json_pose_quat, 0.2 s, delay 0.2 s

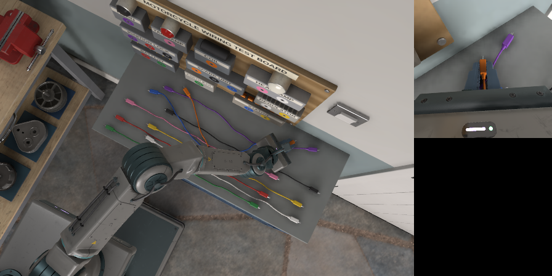R 687 -417 20, 62 -41 -67, -54 -84 1, 11. Base. Camera 398 -256 1335, 14 7 -99, 45 -89 0
{"arm": {"position": [0.687, -0.417, 0.020], "rotation": [0.119, 0.877, -0.257, 0.388], "gripper": 0.011}, "base": [0.000, 0.000, 0.000]}

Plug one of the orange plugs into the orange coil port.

{"arm": {"position": [0.679, -0.416, 0.053], "rotation": [0.114, 0.877, -0.255, 0.392], "gripper": 0.000}}
